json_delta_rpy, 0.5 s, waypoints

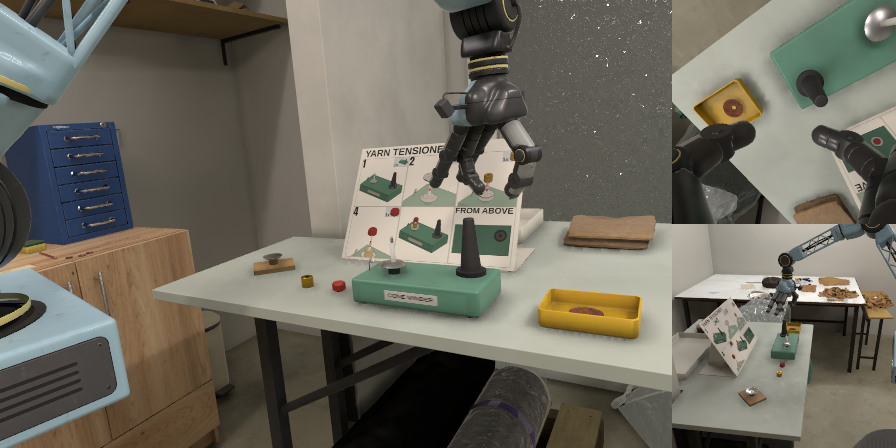R 762 -176 201, 1 -1 -100, 35 94 -1, 57, tips 0 -41 164, 30 123 158, 0 39 167, -30 124 157. Camera 43 -577 321, 66 73 -19, 72 -68 -10

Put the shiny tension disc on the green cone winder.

{"arm": {"position": {"x": -17.8, "y": 195.5, "z": -8.1}, "rotation": {"roll": 0.9, "pitch": 0.0, "yaw": -15.9}, "thumb": {"thumb_x": 0.0, "thumb_y": -0.1, "thumb_z": -0.6}, "index": {"index_x": 0.0, "index_y": 2.0, "index_z": -1.9}, "middle": {"middle_x": 0.0, "middle_y": -0.1, "middle_z": 0.1}, "ring": {"ring_x": 0.0, "ring_y": 0.1, "ring_z": -0.1}}}
